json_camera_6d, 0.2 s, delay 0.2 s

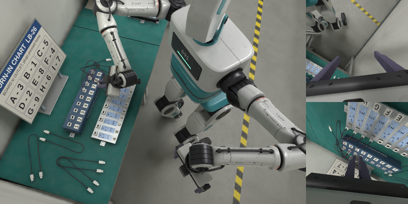R -249 -85 1180, -58 3 81, -12 99 -12, 12. L 126 257 902, -2 43 90, 50 79 -36, 128. Base. Camera 1183, 2 -42 -91
{"right": {"position": [-0.249, -0.085, 1.180], "rotation": [0.804, 0.168, 0.570, -0.122, 0.985, -0.118], "gripper": 0.012}, "left": {"position": [0.126, 0.257, 0.902], "rotation": [0.868, -0.443, 0.225, 0.497, 0.789, -0.362], "gripper": 0.128}, "base": [0.000, 0.000, 0.000]}

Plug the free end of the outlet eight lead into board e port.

{"right": {"position": [-0.232, -0.005, 1.208], "rotation": [0.627, 0.472, 0.620, -0.264, 0.877, -0.401], "gripper": 0.000}, "left": {"position": [0.126, 0.257, 0.902], "rotation": [0.868, -0.443, 0.225, 0.497, 0.789, -0.361], "gripper": 0.128}, "base": [0.000, 0.000, 0.000]}
